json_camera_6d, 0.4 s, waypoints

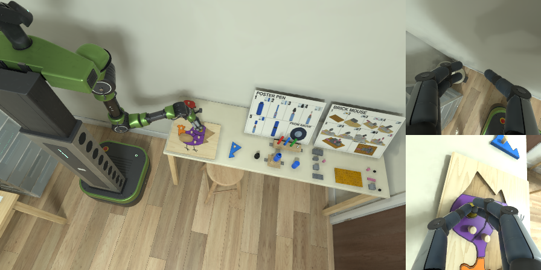R -14 -51 1577, 53 62 57, 5 65 -75, 4, tips 0 -11 145, 12 7 144, -12 12 147. L -1010 -443 1662, -36 -14 92, 93 -1 36, 39, tips 0 29 145, 12 -27 146, -12 -27 146. Base. Camera 2176, 4 -47 -88
{"right": {"position": [-0.014, -0.051, 1.577], "rotation": [0.846, -0.427, -0.320, 0.046, 0.655, -0.755], "gripper": 0.004, "thumb": [0.000, -0.011, 0.145], "index": [0.012, 0.007, 0.144], "middle": [-0.012, 0.012, 0.147]}, "left": {"position": [-1.010, -0.443, 1.662], "rotation": [0.040, -0.990, -0.133, 0.934, -0.010, 0.357], "gripper": 0.039, "thumb": [0.000, 0.029, 0.145], "index": [0.012, -0.027, 0.146], "middle": [-0.012, -0.027, 0.146]}, "base": [0.000, 0.000, 0.000]}

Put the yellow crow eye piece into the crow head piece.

{"right": {"position": [-0.015, -0.049, 1.583], "rotation": [0.846, -0.427, -0.320, 0.046, 0.655, -0.754], "gripper": 0.000, "thumb": [0.000, -0.004, 0.142], "index": [0.012, 0.007, 0.144], "middle": [-0.012, 0.000, 0.142]}, "left": {"position": [-1.011, -0.443, 1.662], "rotation": [0.040, -0.990, -0.134, 0.934, -0.011, 0.357], "gripper": 0.039, "thumb": [0.000, 0.029, 0.145], "index": [0.012, -0.027, 0.146], "middle": [-0.012, -0.027, 0.146]}, "base": [0.000, 0.000, 0.000]}
